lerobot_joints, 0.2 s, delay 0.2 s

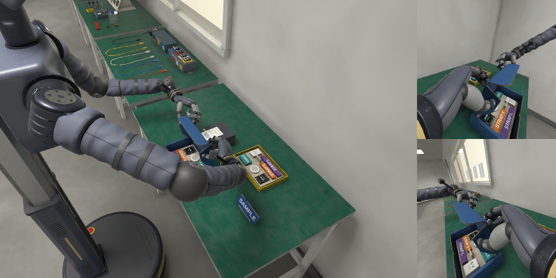R joints 64 47 -109 70 9 49 100, 505 -151 969, -32 74 -59, 77 57 30, 43, tips 14 16 124, 24 75 125, 6 74 125, -10 41 61, -21 40 56. L joints 23 20 -27 73 100 -62 -33, 508 35 970, -34 -73 -59, -75 59 -30, 42, tips 14 -17 124, 23 -74 125, 6 -74 125, -10 -41 62, -22 -40 56. Torso joints 858. Base. Camera 133 -811 1753, 36 63 -69, 87 -49 1
{"right_j1.pos": 63.9, "right_j2.pos": 47.1, "right_j3.pos": -108.7, "right_j4.pos": 70.3, "right_j5.pos": 9.4, "right_j6.pos": 48.5, "right_j7.pos": 100.5, "right_grip.pos": 45, "right_thumb_x.pos": 14.4, "right_thumb_y.pos": 16.3, "right_thumb_z.pos": 124.5, "right_index_x.pos": 23.6, "right_index_y.pos": 75.3, "right_index_z.pos": 125.2, "right_middle_x.pos": 6.1, "right_middle_y.pos": 74.3, "right_middle_z.pos": 124.8, "right_ring_x.pos": -9.6, "right_ring_y.pos": 40.8, "right_ring_z.pos": 61.4, "right_little_x.pos": -21.3, "right_little_y.pos": 39.7, "right_little_z.pos": 55.6, "left_j1.pos": 22.8, "left_j2.pos": 20.0, "left_j3.pos": -26.6, "left_j4.pos": 73.2, "left_j5.pos": 99.9, "left_j6.pos": -61.9, "left_j7.pos": -32.9, "left_grip.pos": 44, "left_thumb_x.pos": 14.3, "left_thumb_y.pos": -16.9, "left_thumb_z.pos": 124.3, "left_index_x.pos": 23.2, "left_index_y.pos": -74.0, "left_index_z.pos": 124.8, "left_middle_x.pos": 6.4, "left_middle_y.pos": -73.8, "left_middle_z.pos": 125.1, "left_ring_x.pos": -9.5, "left_ring_y.pos": -40.8, "left_ring_z.pos": 61.5, "left_little_x.pos": -21.5, "left_little_y.pos": -39.9, "left_little_z.pos": 55.6, "t1.pos": 858.3, "forward.pos": 0.0, "left.pos": 0.0, "turn_left.pos": 0.0}

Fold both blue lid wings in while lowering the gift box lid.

{"right_j1.pos": 59.4, "right_j2.pos": 49.7, "right_j3.pos": -105.4, "right_j4.pos": 74.5, "right_j5.pos": 10.3, "right_j6.pos": 45.8, "right_j7.pos": 91.7, "right_grip.pos": 44, "right_thumb_x.pos": 15.5, "right_thumb_y.pos": 17.8, "right_thumb_z.pos": 124.4, "right_index_x.pos": 23.6, "right_index_y.pos": 75.1, "right_index_z.pos": 125.3, "right_middle_x.pos": 6.1, "right_middle_y.pos": 73.7, "right_middle_z.pos": 124.7, "right_ring_x.pos": -9.6, "right_ring_y.pos": 40.8, "right_ring_z.pos": 63.4, "right_little_x.pos": -21.3, "right_little_y.pos": 39.7, "right_little_z.pos": 57.6, "left_j1.pos": 17.7, "left_j2.pos": 20.3, "left_j3.pos": -25.0, "left_j4.pos": 76.9, "left_j5.pos": 100.2, "left_j6.pos": -59.9, "left_j7.pos": -39.7, "left_grip.pos": 44, "left_thumb_x.pos": 15.3, "left_thumb_y.pos": -17.8, "left_thumb_z.pos": 124.3, "left_index_x.pos": 23.2, "left_index_y.pos": -74.0, "left_index_z.pos": 124.8, "left_middle_x.pos": 6.3, "left_middle_y.pos": -74.0, "left_middle_z.pos": 125.1, "left_ring_x.pos": -9.5, "left_ring_y.pos": -40.8, "left_ring_z.pos": 63.5, "left_little_x.pos": -21.5, "left_little_y.pos": -39.9, "left_little_z.pos": 57.6, "t1.pos": 858.2, "forward.pos": 0.0, "left.pos": 0.0, "turn_left.pos": 0.0}
